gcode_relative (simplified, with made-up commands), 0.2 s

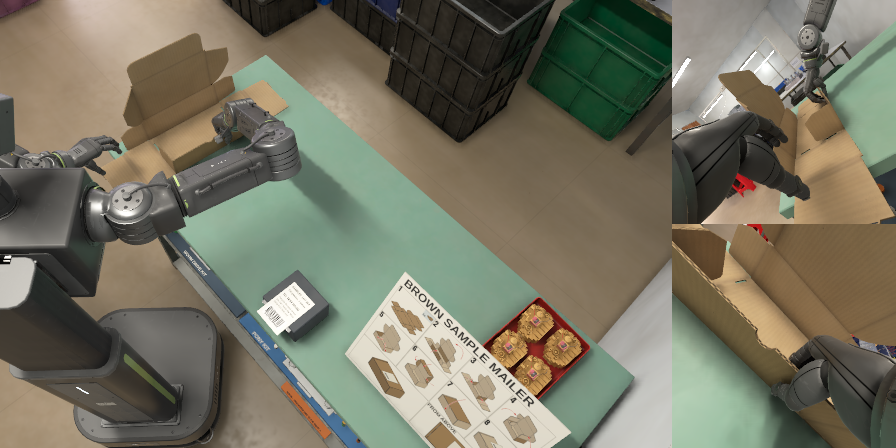R 514 -308 826, -4 -4 -100, 75 66 -6, 0, tips 13 32 103, 17 41 102, 5 42 103, -10 40 100, -23 43 92. L 385 -26 906, 33 -29 -90, -68 59 -44, 58, tips 13 -3 107, 18 -72 106, 3 -76 105, -11 -77 102, -23 -79 90. Base. Camera -458 -537 2084, 48 -5 -88, -4 -100 4

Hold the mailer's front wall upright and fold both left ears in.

T2 G91 G1 X13.3 Y16.7 Z-6.2 A0.7 B1.1 C2.2 S46.5
T2 M100 (thumb) 0.0 -2.5 0.2
T2 M100 (index) 0.0 8.3 0.3
T2 M100 (middle) 0.0 7.9 0.0
T2 M100 (ring) 0.0 8.5 0.0
T2 M100 (little) 0.2 7.8 0.7
